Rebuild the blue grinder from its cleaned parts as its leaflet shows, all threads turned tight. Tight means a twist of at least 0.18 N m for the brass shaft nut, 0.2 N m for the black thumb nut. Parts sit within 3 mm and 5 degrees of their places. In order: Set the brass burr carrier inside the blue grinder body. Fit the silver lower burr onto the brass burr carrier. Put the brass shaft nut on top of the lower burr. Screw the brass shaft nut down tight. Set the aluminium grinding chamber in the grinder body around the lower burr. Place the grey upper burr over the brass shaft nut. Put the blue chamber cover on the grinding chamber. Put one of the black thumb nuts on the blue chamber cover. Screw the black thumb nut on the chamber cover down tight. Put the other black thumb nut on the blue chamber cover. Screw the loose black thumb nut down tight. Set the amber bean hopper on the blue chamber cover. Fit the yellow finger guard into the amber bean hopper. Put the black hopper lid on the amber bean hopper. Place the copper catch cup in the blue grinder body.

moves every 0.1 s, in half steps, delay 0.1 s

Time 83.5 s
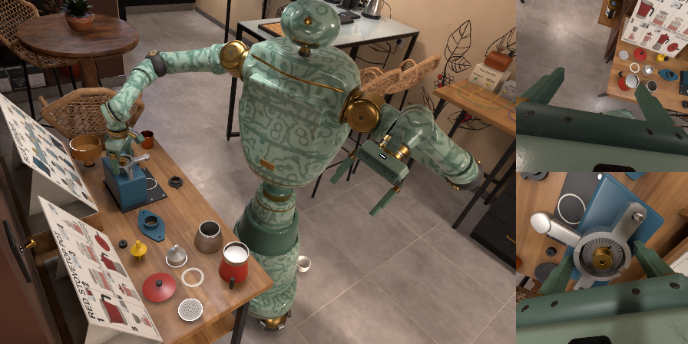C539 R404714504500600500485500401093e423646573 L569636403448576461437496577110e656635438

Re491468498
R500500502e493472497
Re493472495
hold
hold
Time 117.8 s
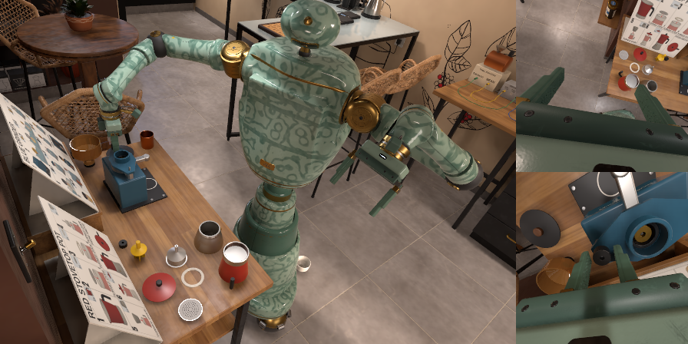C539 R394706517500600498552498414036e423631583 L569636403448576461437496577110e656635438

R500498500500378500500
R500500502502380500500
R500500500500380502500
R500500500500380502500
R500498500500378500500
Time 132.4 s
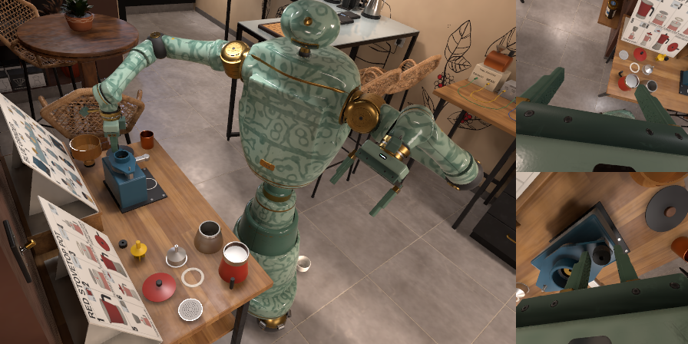C539 R394706517500600499463501593037e423632582 L569636403448576461437496577110e656635438

R500500500498388500500
R500500500500428500500
R500498500500472500500
hold
hold
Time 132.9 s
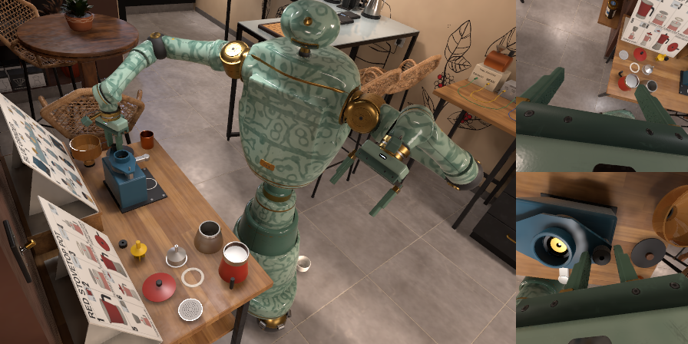C539 R394706517500600499414501551037e423633582 L569636403448576461437496577110e656635438

R502500502500502500464
hold
R500500500
hold
R500500500500508500500
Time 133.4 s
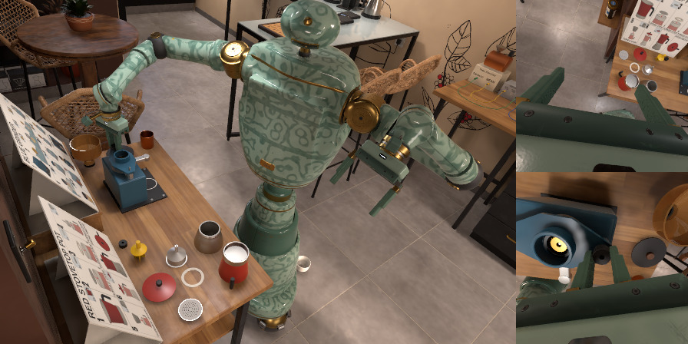C539 R394706517500600499415501552025e423633582 L569636403448576461437496577110e656635438

R500500500500548500500
R500500500500594500500e497492496
R500500500500616500500
R498500500500620500500
R498500500502620500500
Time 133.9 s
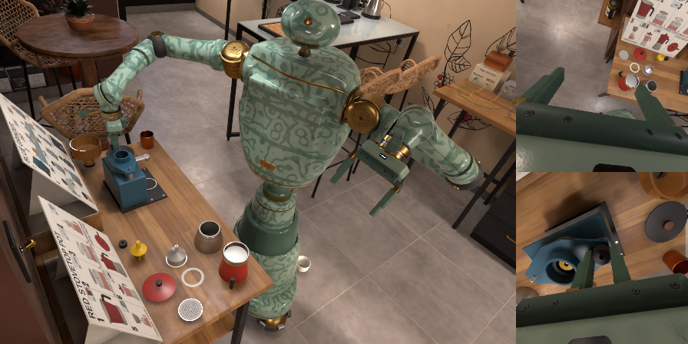C539 R395706517500600498466501594025e423632582 L569636403448576461437496577110e656635438

R498500502502620500500
R498500502500622500500
R498500502500622500500
R498500502500620500500
R498500502500620500500
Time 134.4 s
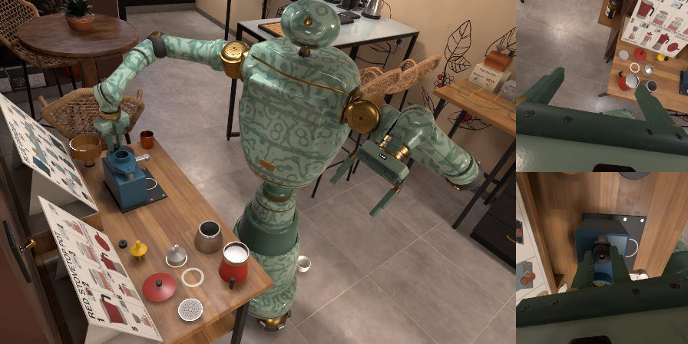C539 R394706516500600499569501572025e423632582 L569636402448576461437496577110e656635438

R499500504500620498500
R501500504500620498500
R501500504502622498500
R501500504502622498500
R501500504502620500500
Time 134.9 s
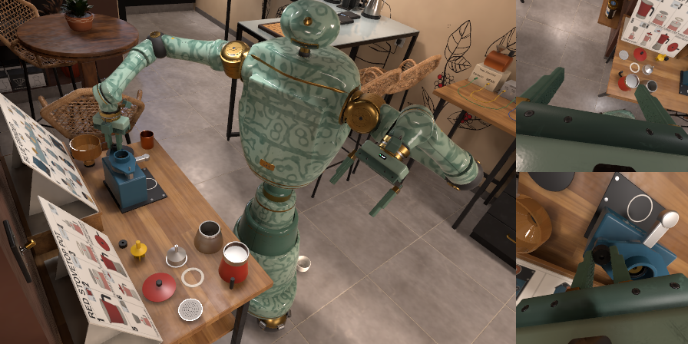C539 R394707516500600498596500471025e423632582 L569636403448576461437496577110e656635438

R503500504502620500500e497492496
R503500504500620498500
R503500504500622498500
R503500504500620498500
R502500502500620498500
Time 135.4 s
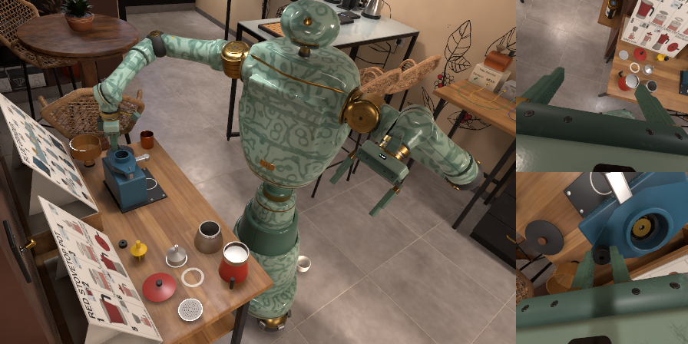C539 R394707517499600499517499401025e423631582 L569636403448576461437496577110e656635438

R502500502500622498500
R502500502500622498500
R502500502500620498500
R502500502500612498500
R502500502500570500500
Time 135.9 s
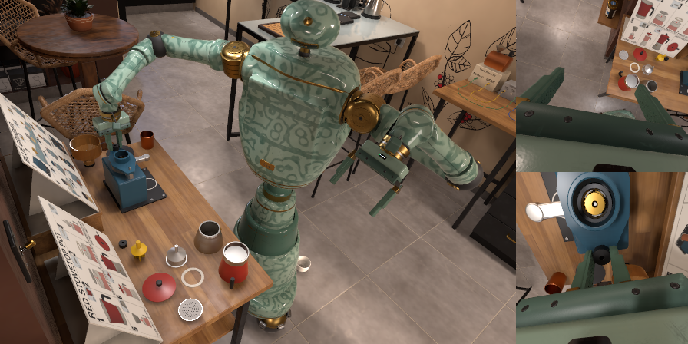C539 R394707517500600499419499441025e423631582 L569636403448576461437496577110e656635438

R502500502500526500500
hold
hold
R502500502500500500511
hold
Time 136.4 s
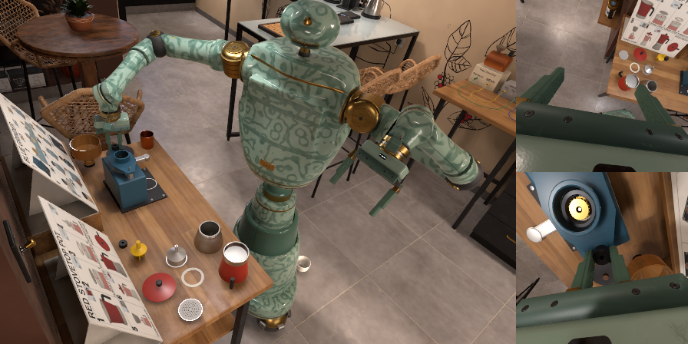C539 R394707517500600499409499459025e423631582 L569636403448576461437496577110e656635438

hold
hold
R500500500500492500500
R500500500500452500500
R500498500500410500500
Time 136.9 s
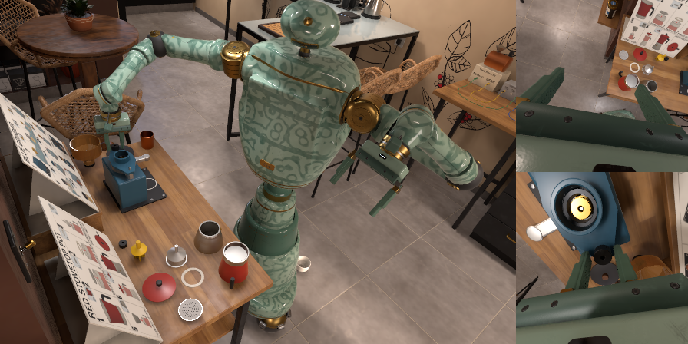C539 R394707517500600499411499454036e423631582 L569636403448576461437496577110e656635438

R500498500500390500500
R500500500500386500500
R500500500500386500500
R500500500500384500500
R500498500498386500500e500494502
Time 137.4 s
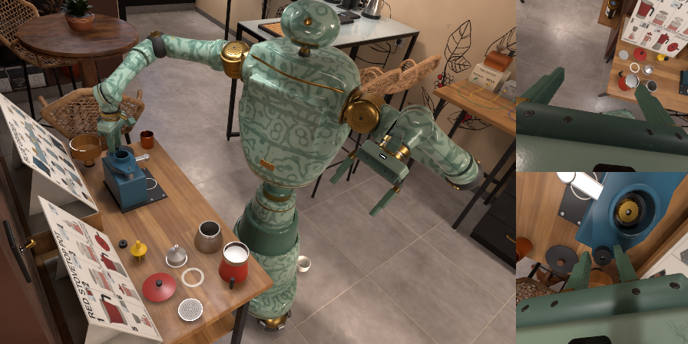C539 R394707517500600499492499400036e423632582 L569636403448576461437496577110e656635438

R500500500498386500500
R500498500500384502500
R500500502500384502500
R500500500500386500500
R500500500500386500500
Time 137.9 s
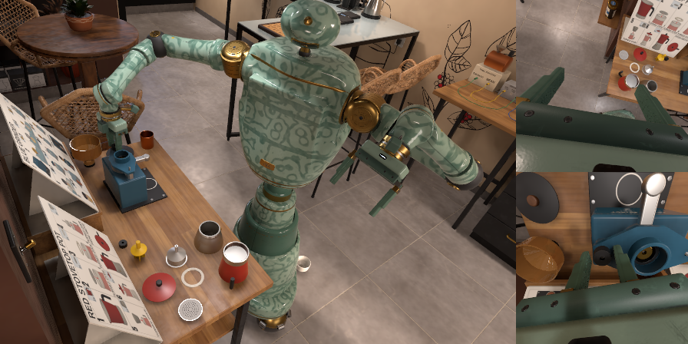C539 R394707517500600499583500444036e423631582 L569636403448576461437496577110e656635438

R500498500500384500500
R500498502500386502500
R500500500500386502500
R502500500500384500500
R500498500500386500500
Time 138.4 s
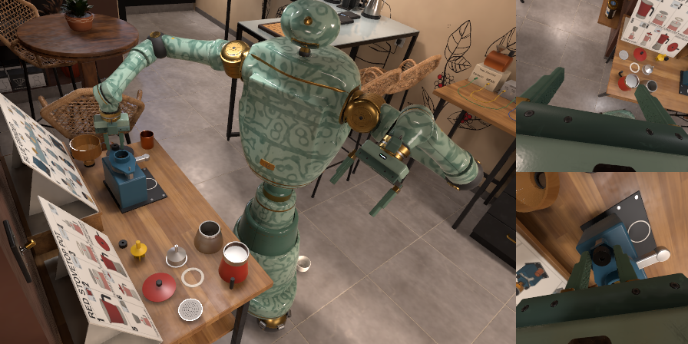C539 R394707517500600499590501544036e423632582 L569636403448576461437496577110e656635438

R500500500500386500500
R500500500498386500500
R500498500498386500500e500496502
R500498502500386502500
R502500500500384502500
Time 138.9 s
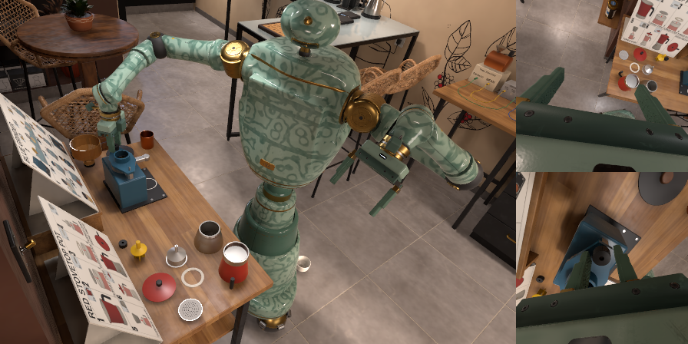C539 R394707517500600499506501600036e423632582 L569636403448576461437496577110e656635438

R502502502500384500500
R500498500500392500500
R500498502500434500500
R500500500498476500500
hold
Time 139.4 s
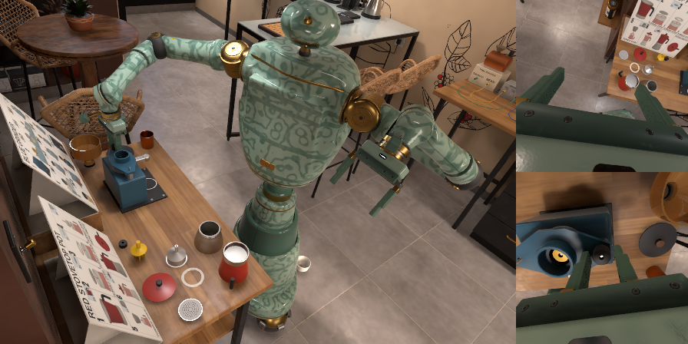C539 R394707517500600499430501572036e423633582 L569636403448576461437496577110e656635438

R500498500500500500500
hold
hold
R500500500500502500464
hold
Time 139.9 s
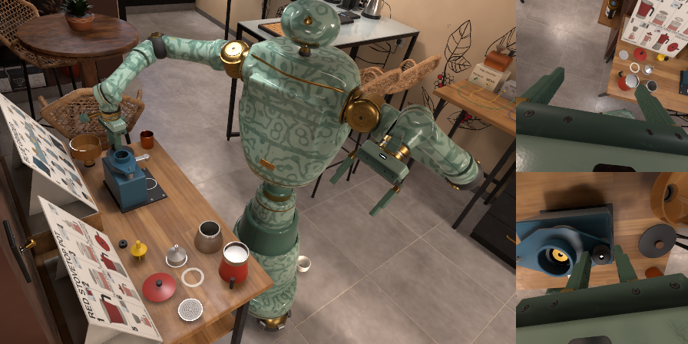C539 R394707517500600499430501571036e423633582 L569636403448576461437496577110e656635438

R500500500500500500500
hold
R500500502500508500500
R500500502500546500500
R500500502500588500500
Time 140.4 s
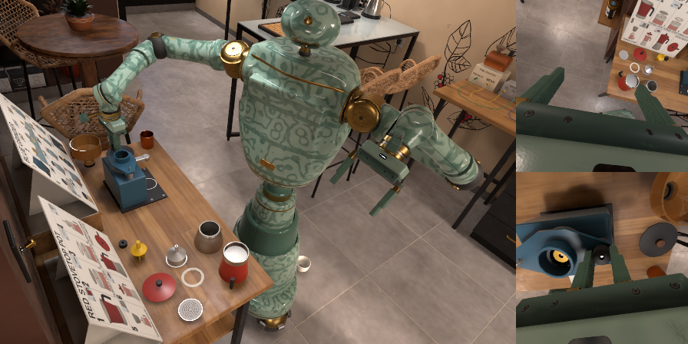C539 R394707517500600499435501576025e423633582 L569636403448576461437496577110e656635438

R500500502500608500500
R500500502500614500500
R500500502500614498500e498492498
R500500502500614498500
R500500502500616500500
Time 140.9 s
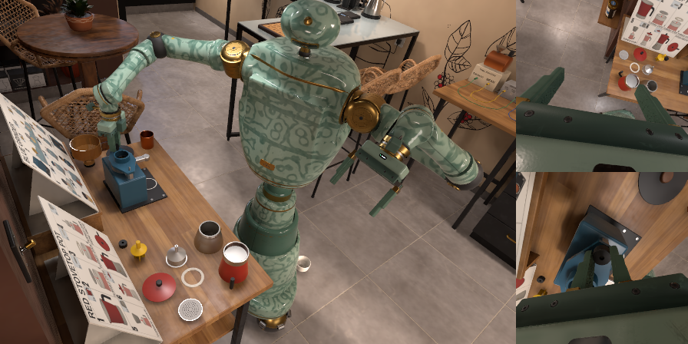C539 R394707517500600499528501596025e423632582 L569636403448576461437496577110e656635438

R500500502502616500500
R500500502502614498500
R500500502500614498500
R500500502500614500500
R501500504502614500500
